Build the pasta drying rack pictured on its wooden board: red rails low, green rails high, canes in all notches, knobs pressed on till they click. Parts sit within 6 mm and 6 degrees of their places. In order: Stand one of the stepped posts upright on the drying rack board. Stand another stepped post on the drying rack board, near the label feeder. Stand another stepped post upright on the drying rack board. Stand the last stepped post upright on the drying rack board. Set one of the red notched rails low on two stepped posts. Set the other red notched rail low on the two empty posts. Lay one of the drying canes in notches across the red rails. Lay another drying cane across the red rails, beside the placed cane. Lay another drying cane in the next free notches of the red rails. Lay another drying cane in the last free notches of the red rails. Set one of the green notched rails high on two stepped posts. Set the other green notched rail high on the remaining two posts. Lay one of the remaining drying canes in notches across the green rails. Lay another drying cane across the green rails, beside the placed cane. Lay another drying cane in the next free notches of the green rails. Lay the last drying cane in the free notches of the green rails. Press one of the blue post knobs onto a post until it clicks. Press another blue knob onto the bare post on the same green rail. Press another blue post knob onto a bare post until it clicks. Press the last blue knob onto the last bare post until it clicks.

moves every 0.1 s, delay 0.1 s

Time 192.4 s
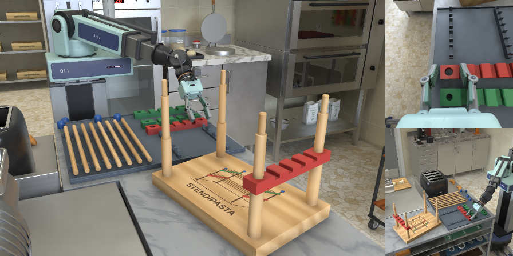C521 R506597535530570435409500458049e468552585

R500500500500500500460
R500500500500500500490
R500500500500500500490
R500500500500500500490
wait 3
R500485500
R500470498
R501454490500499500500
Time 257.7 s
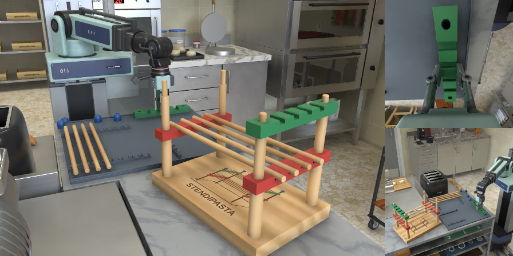C521 R471598563500600500462500592031e451540579

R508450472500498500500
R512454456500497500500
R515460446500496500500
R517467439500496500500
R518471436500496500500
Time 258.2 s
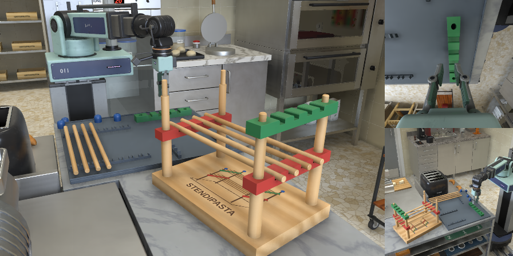C521 R475580549500600500459500591014e455525568

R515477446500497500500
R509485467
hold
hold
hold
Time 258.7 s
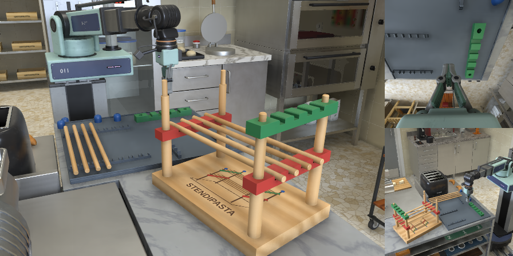C521 R479572533500600501456500590000e462518550

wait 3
R499499504500500500539
R497500511
R494509523500501500500
R491522534500502500500
R488534544500503500500
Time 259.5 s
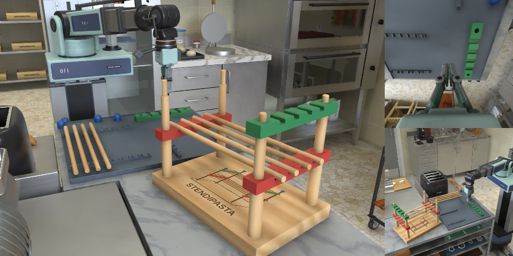C521 R478573536500600500456500590009e461518553

R486540549500503500500
R487539544
R491534534500502500500
R495523519
R498512509
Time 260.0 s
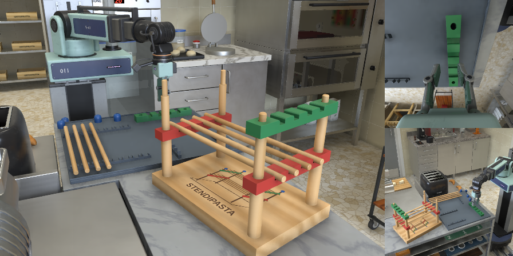C521 R474587553500600500459500591039e455531570

hold
hold
hold
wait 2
R500512499
R500524499
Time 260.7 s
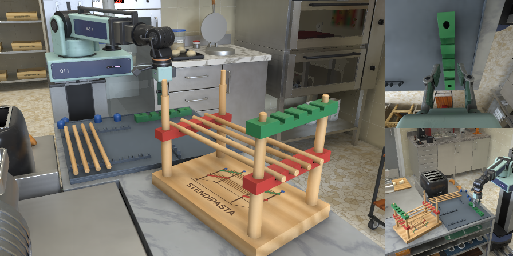C521 R473591555500600500460500592039e454533572

R500530499
R500526500
R499516500
R500508500500499500500
hold
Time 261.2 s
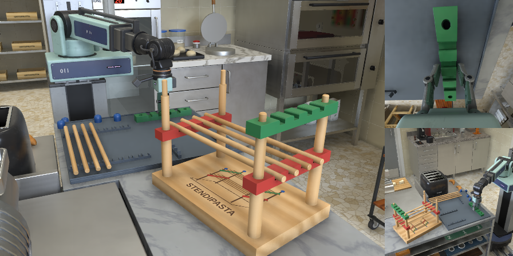C521 R473600555500600500460500592039e454541571

hold
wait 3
R500500500500500500461
hold
hold
hold
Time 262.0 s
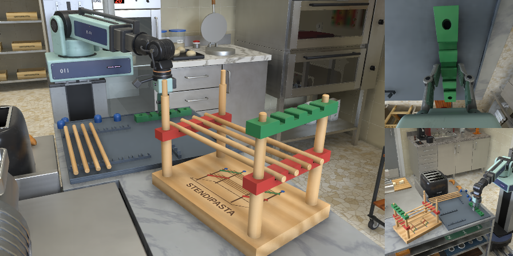C521 R473601555500600500459500591035e454541571

hold
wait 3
R500485500
R500470498
R503455488
R506451475500499500500
